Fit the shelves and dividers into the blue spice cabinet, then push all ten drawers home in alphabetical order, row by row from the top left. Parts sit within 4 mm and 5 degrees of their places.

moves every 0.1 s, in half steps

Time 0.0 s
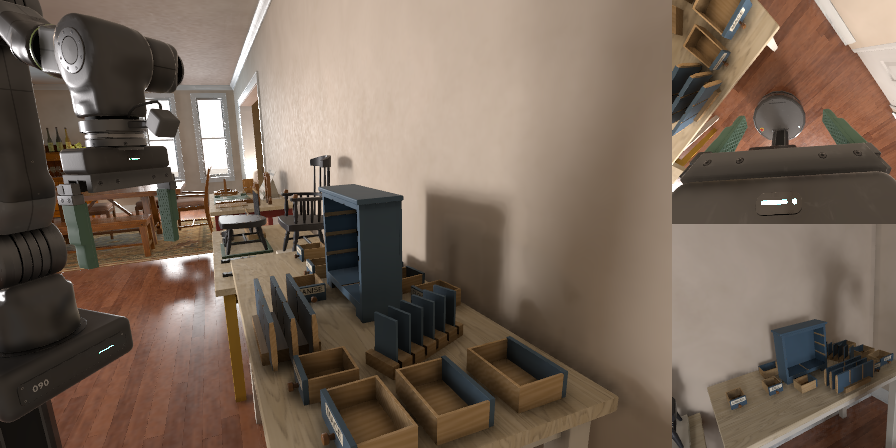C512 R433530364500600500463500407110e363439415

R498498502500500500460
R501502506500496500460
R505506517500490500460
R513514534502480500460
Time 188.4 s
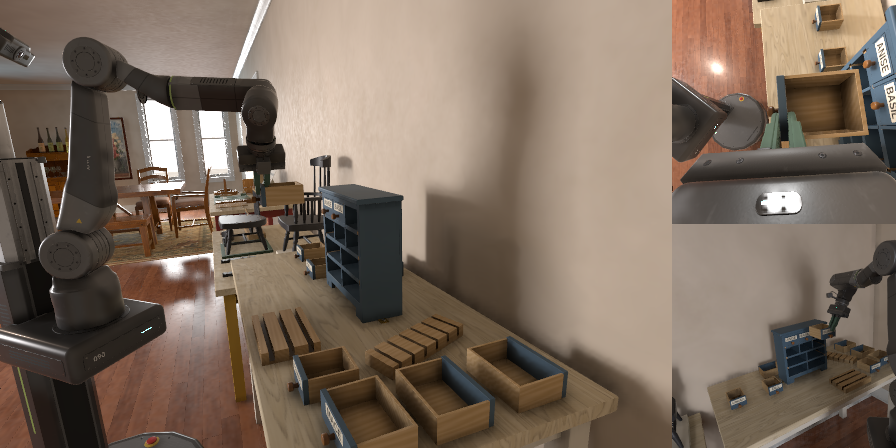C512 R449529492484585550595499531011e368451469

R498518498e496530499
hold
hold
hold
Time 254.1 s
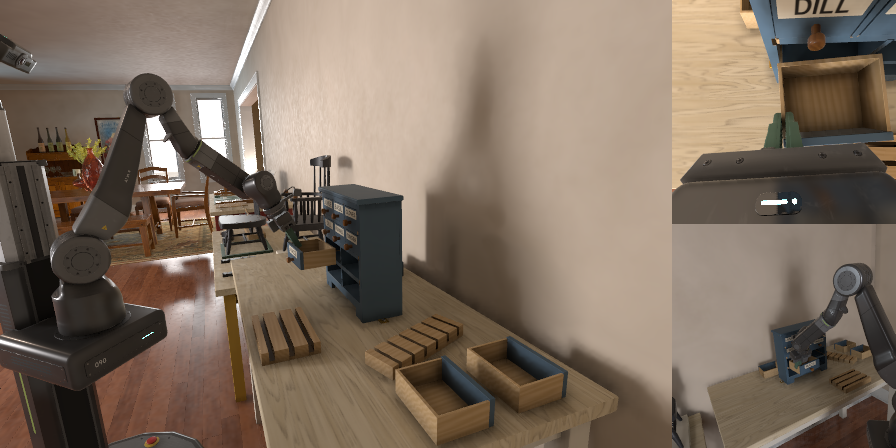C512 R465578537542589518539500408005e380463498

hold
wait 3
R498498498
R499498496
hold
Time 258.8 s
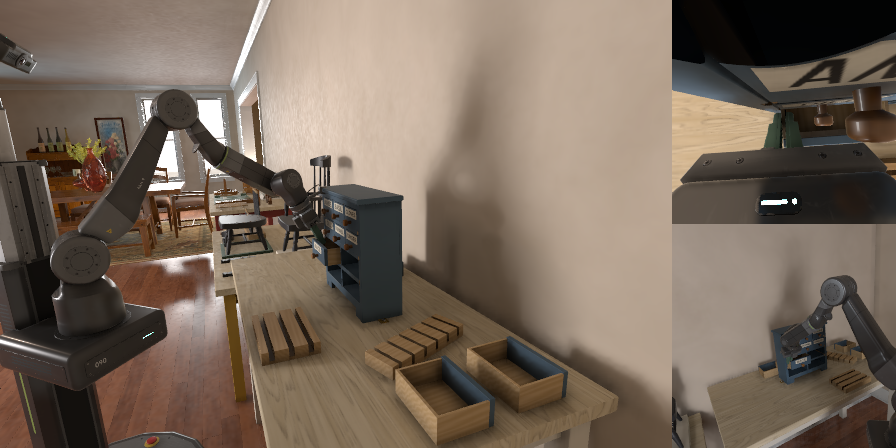C512 R485578545543589515533500405005e391472505

hold
hold
hold
hold
hold
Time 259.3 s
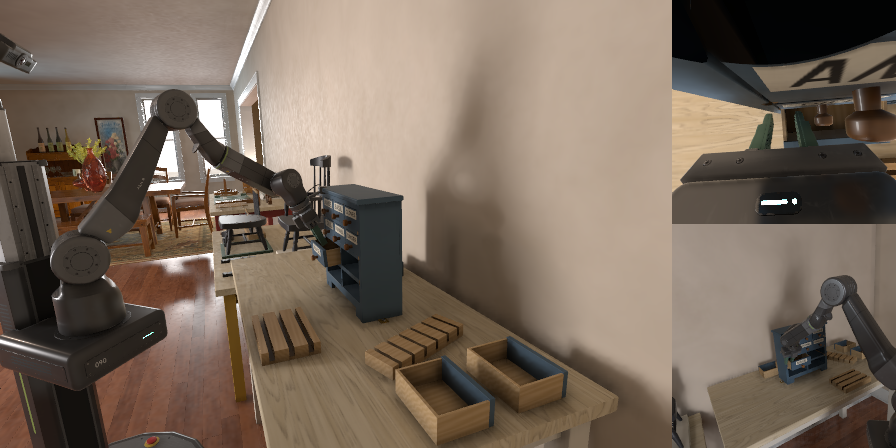C512 R485578545543589515533500405031e391472505

R496492497
R490480496
R483466491
R476456484500500498500
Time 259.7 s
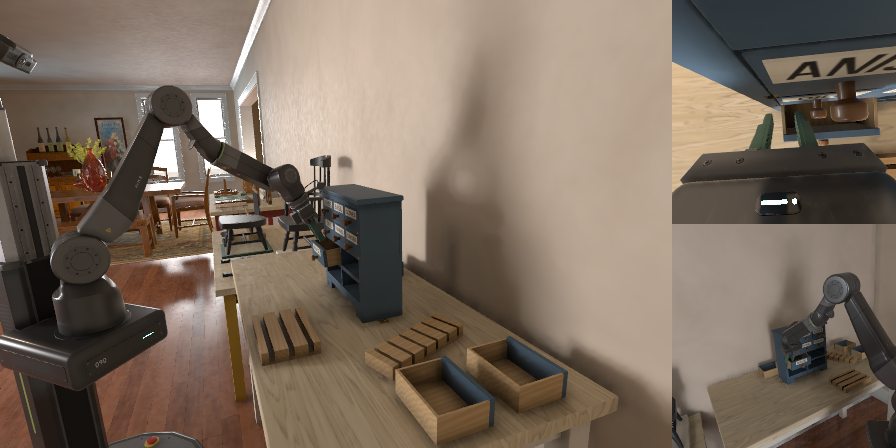C512 R483574544543589515533500405031e389470503

R468464471501500492500
R460482455504500486500
R462500445504500486500
R470512447504500488500
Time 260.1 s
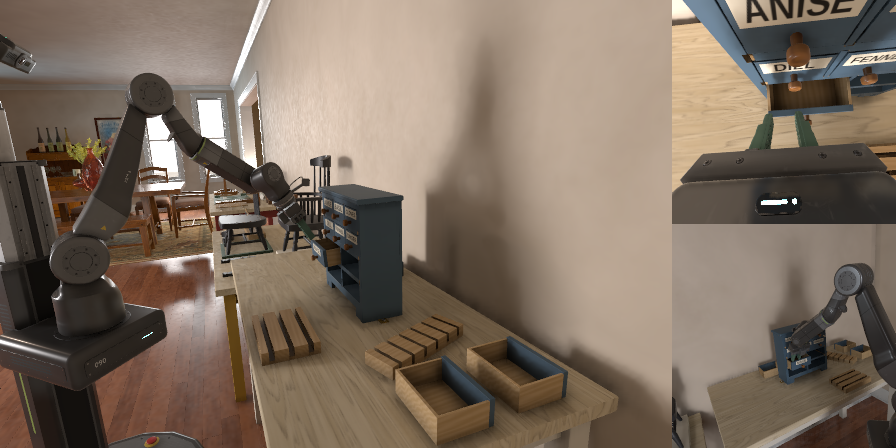C512 R475571535551585517532500405031e381464496

R485526451504500490500
R501540458
R513542468
R520536477
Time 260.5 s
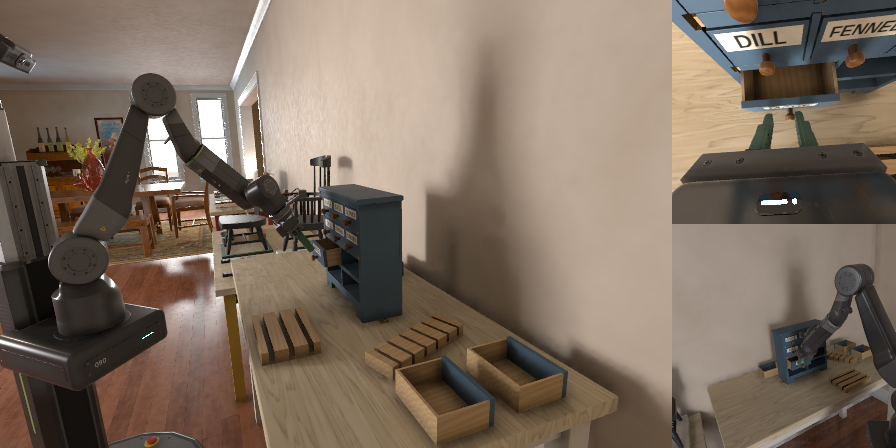C512 R476579527553583518533500405031e384464494

R523522485
R527508498
R531498507
R533496511
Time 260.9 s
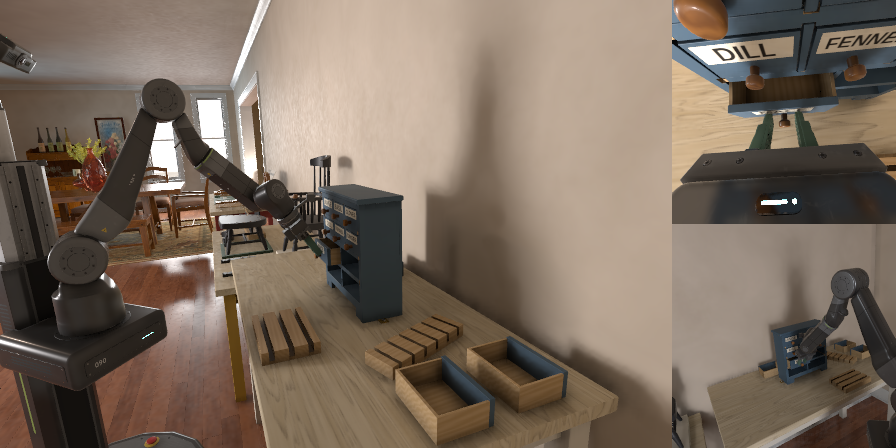C512 R482581527553583518533500405031e389467496

R535496511
R537494512
R533496509
R523498508
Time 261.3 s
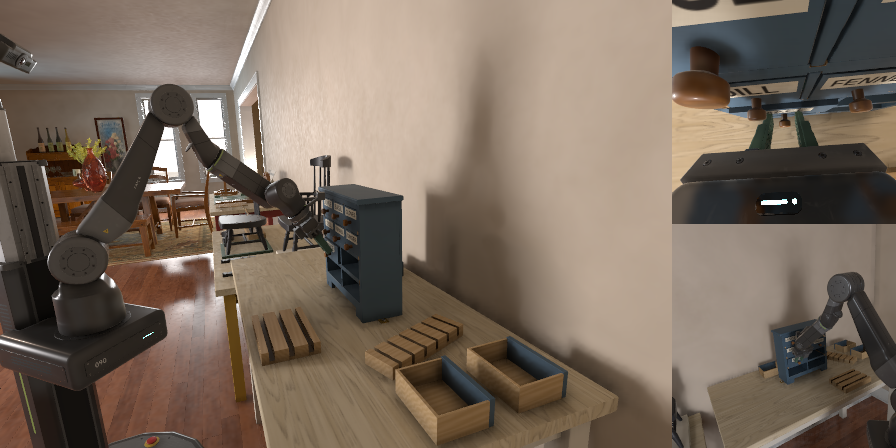C512 R490580530553583518533500405031e393470498

R512498504
R504496501
hold
hold
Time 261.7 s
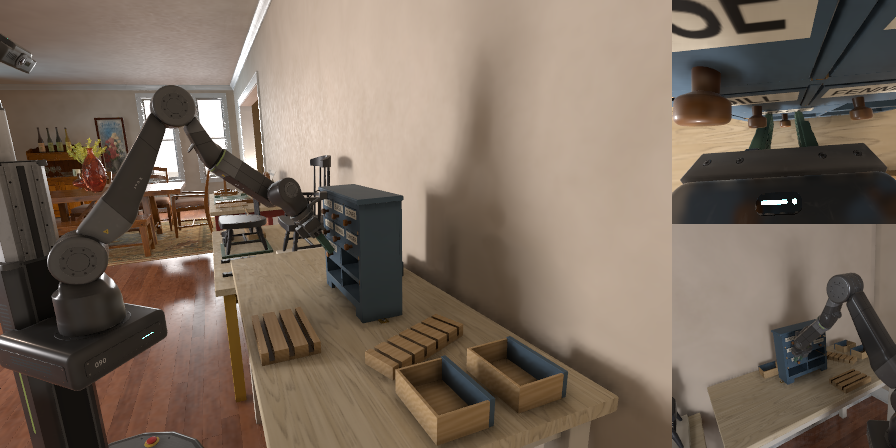C512 R491580530553583518533500405031e394471498

hold
R488496496
R475492492500498500500
R465488490498496500500
R460486496494492499493
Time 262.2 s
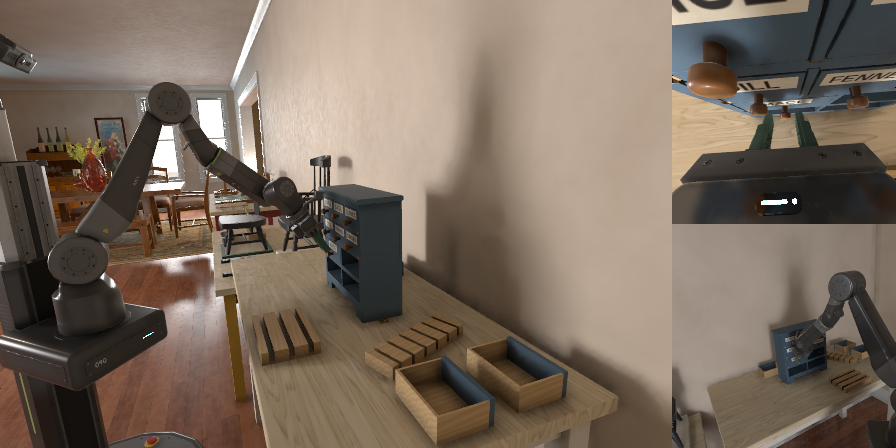C512 R487579529553583518534499406031e391469497

R464490513486478498500
R469496528476462496500
R471502542468450495500
R472506550464444494500
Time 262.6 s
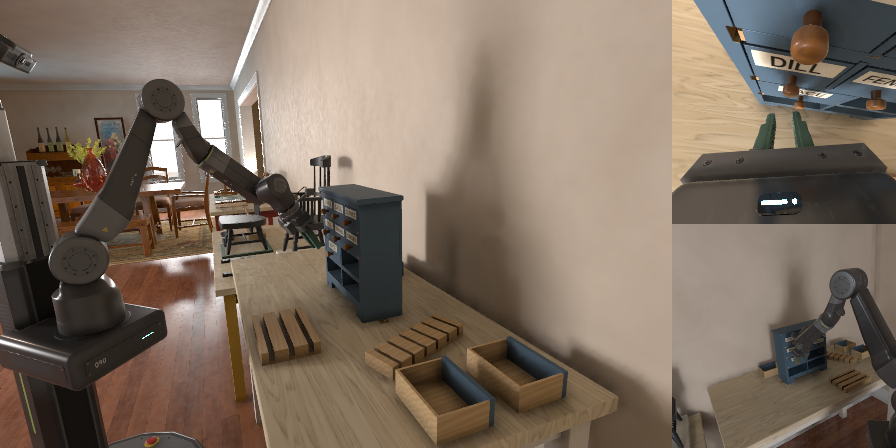C512 R480578534551584518556484419024e387467499

R475508555462440494500
R481508556462440494500
R485508554462440494500
R490510553460440494500
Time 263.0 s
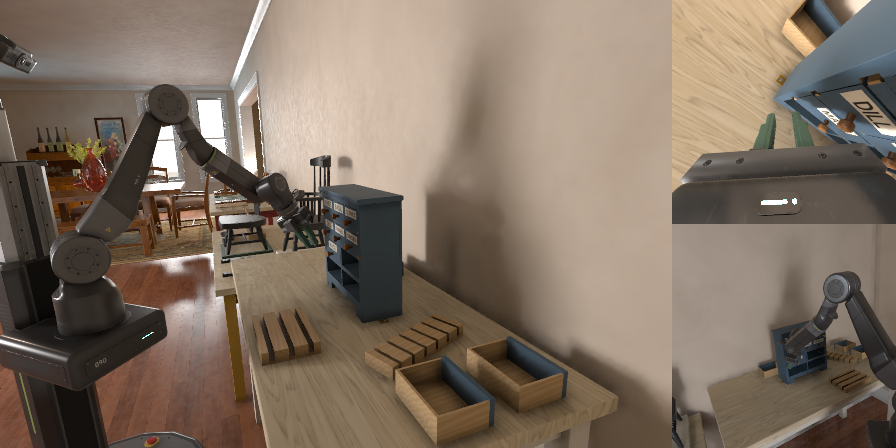C512 R476580546547587515583463458024e387470505

R498510552459440494500
R506510554459440494500
R516512551457442491500
R525512550457444491500
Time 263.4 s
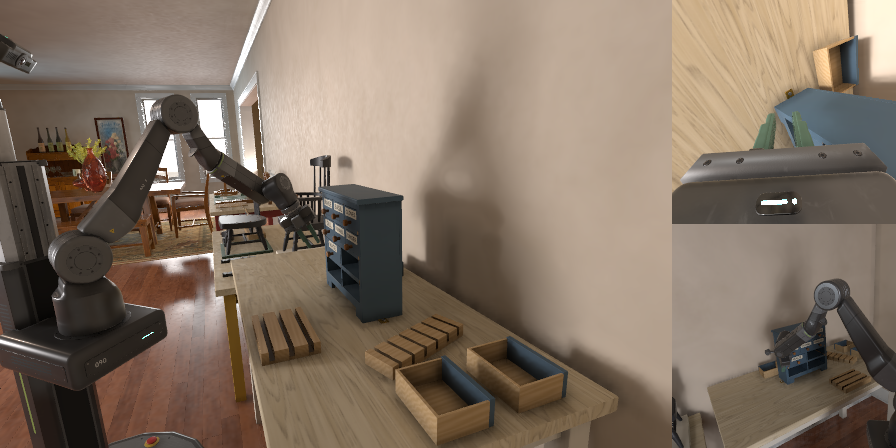C512 R477583557546588509588453504024e389475514

R533510548455444491500
R539508547455444491500
R548508544457444491500
R558506543457444491500
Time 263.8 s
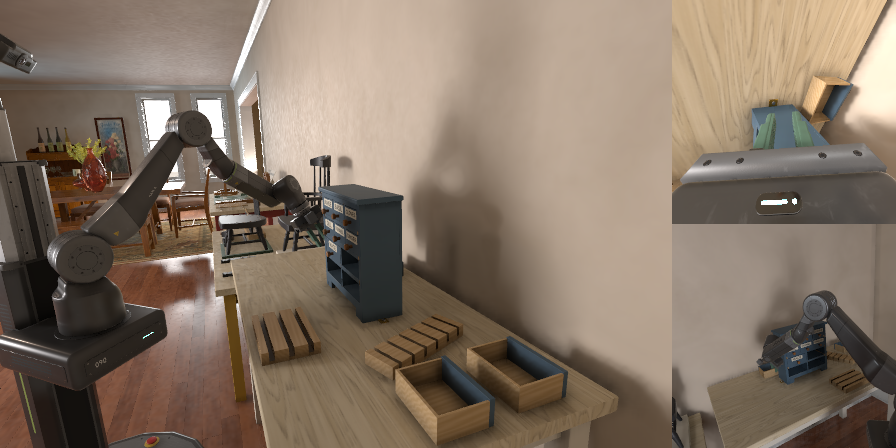C512 R486585568551586499570460559024e394485523

R568506541459442492500
R575504540462438494500
R585502538468436495500
R591502537473434494500
